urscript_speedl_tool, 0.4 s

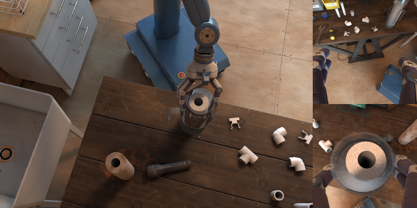R 107 934 313, -5 78 -63, -100 -9 -3, 86, tips 0 -55 147, 12 46 147, -12 50 147. L 530 778 628, -30 72 -62, -89 3 45, 126, tips 0 75 145, 12 -74 147, -12 -74 147. Camera 2066, -3 95 31, 100 3 0

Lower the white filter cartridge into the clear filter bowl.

speedl(in_tool([0.000, 0.000, 0.000, 0.00, 0.00, 0.00]), a=5) # right
rq_move(114) # right
set_thumb([0.000, 0.016, -0.006]) # right
set_index([0.000, -0.018, -0.005]) # right
set_middle([0.000, -0.019, -0.005]) # right
speedl(in_tool([0.000, 0.000, 0.000, 0.00, 0.00, 0.00]), a=5) # left
rq_move(0) # left
set_thumb([0.000, 0.000, 0.000]) # left
set_index([0.000, 0.000, 0.000]) # left
set_middle([0.000, 0.000, 0.000]) # left
